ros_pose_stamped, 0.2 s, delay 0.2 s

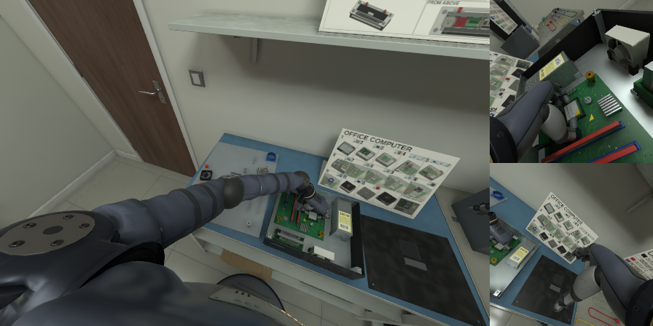R 410 -409 374, 0 0 -100, 100 0 0, 96, tips 15 -12 123, 21 106 124, 4 106 125, -13 107 122, -28 104 102. L 508 -147 13, -5 -3 -100, 1 100 -3, 20, tips 17 -22 107, 17 -70 108, 6 -45 65, -10 -42 57, -22 -41 52. Base. Camera 122 28 728, 60 24 -76, 37 -93 0
right_pose: {position: {x: 0.4095, y: -0.4094, z: 0.3738}, orientation: {x: 0.707, y: 0.707, z: 0.000, w: 0.000}}
right_gripper: {position: 0.0960}
right_thumb: {thumb_x: 0.0150, thumb_y: -0.0120, thumb_z: 0.1231}
right_index: {index_x: 0.0211, index_y: 0.1056, index_z: 0.1242}
right_middle: {middle_x: 0.0040, middle_y: 0.1063, middle_z: 0.1253}
right_ring: {ring_x: -0.0125, ring_y: 0.1067, ring_z: 0.1216}
right_little: {little_x: -0.0282, little_y: 0.1044, little_z: 0.1022}
left_pose: {position: {x: 0.5084, y: -0.1466, z: 0.0128}, orientation: {x: -0.005, y: -1.000, z: 0.013, w: 0.027}}
left_gripper: {position: 0.0200}
left_thumb: {thumb_x: 0.0166, thumb_y: -0.0223, thumb_z: 0.1066}
left_index: {index_x: 0.0172, index_y: -0.0701, index_z: 0.1079}
left_middle: {middle_x: 0.0060, middle_y: -0.0446, middle_z: 0.0650}
left_ring: {ring_x: -0.0103, ring_y: -0.0422, ring_z: 0.0572}
left_little: {little_x: -0.0216, little_y: -0.0407, little_z: 0.0521}
base: {forward: 0.0000, left: 0.0000, turn_left: 0.000}

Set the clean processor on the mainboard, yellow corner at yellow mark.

right_pose: {position: {x: 0.4096, y: -0.4095, z: 0.3736}, orientation: {x: 0.707, y: 0.707, z: 0.000, w: 0.000}}
left_pose: {position: {x: 0.5088, y: -0.1467, z: 0.0132}, orientation: {x: -0.005, y: -1.000, z: 0.013, w: 0.027}}
left_gripper: {position: 0.0231}
left_thumb: {thumb_x: 0.0165, thumb_y: -0.0197, thumb_z: 0.1067}
left_index: {index_x: 0.0171, index_y: -0.0726, index_z: 0.1080}
left_middle: {middle_x: 0.0060, middle_y: -0.0447, middle_z: 0.0649}
left_ring: {ring_x: -0.0106, ring_y: -0.0416, ring_z: 0.0576}
left_little: {little_x: -0.0213, little_y: -0.0407, little_z: 0.0521}
